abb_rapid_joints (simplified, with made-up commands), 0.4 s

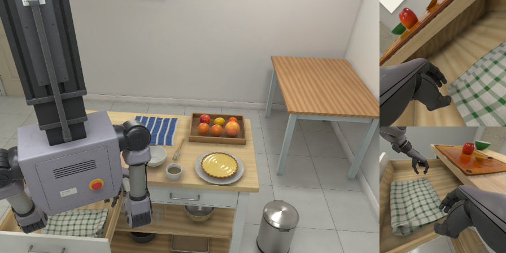R joints -18 -5 105 30 -67 -21, 310 -123 123, -25 37 -89, 92 37 -10, 36, tips 15 22 124, 23 72 126, 5 72 125, -11 40 66, -27 38 60. L joints 6 -4 67 16 -43 -36, 472 187 46, -3 1 -100, -89 45 3, 30, tips 15 -24 124, 22 -70 126, 5 -70 126, -11 -40 66, -27 -37 60. Torso joints 657. Base. Camera -907 -3 1452, 74 -34 -58, -41 -91 2
T_ROB_R: MoveAbsJ [-18.0,-5.4,104.9,29.7,-67.3,-21.3], v10, fine, tool0;
T_ROB_R: g_MoveTo 35.9;
T_ROB_R: Set_thumb [15.2,21.5,124.1];
T_ROB_R: Set_index [22.8,72.5,125.7];
T_ROB_R: Set_middle [5.0,72.4,125.1];
T_ROB_R: Set_ring [-11.3,39.8,66.1];
T_ROB_R: Set_little [-27.1,37.9,59.5];
T_ROB_L: MoveAbsJ [6.3,-4.3,67.3,16.3,-42.9,-36.3], v10, fine, tool0;
T_ROB_L: g_MoveTo 30.5;
T_ROB_L: Set_thumb [15.1,-24.3,124.1];
T_ROB_L: Set_index [22.5,-69.7,125.8];
T_ROB_L: Set_middle [5.0,-69.9,125.7];
T_ROB_L: Set_ring [-11.3,-40.3,65.7];
T_ROB_L: Set_little [-27.0,-37.3,59.8];
Set_torso [657.2];
Set_base [0.0,0.0,0.0];

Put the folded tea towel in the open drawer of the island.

T_ROB_R: Set_thumb [15.3,21.6,124.1];
T_ROB_R: Set_index [22.8,71.8,125.8];
T_ROB_R: Set_middle [5.0,72.2,125.1];
T_ROB_R: Set_ring [-11.5,40.4,65.6];
T_ROB_R: Set_little [-27.3,37.8,59.1];
T_ROB_L: MoveAbsJ [6.0,-4.9,61.8,14.7,-38.3,-35.1], v100, fine, tool0;
T_ROB_L: Set_thumb [15.0,-23.8,124.0];
T_ROB_L: Set_index [22.5,-70.1,125.7];
T_ROB_L: Set_middle [5.0,-69.8,125.8];
T_ROB_L: Set_ring [-11.5,-40.0,65.6];
T_ROB_L: Set_little [-27.1,-37.4,59.2];
Set_base [-0.1,0.0,0.0];
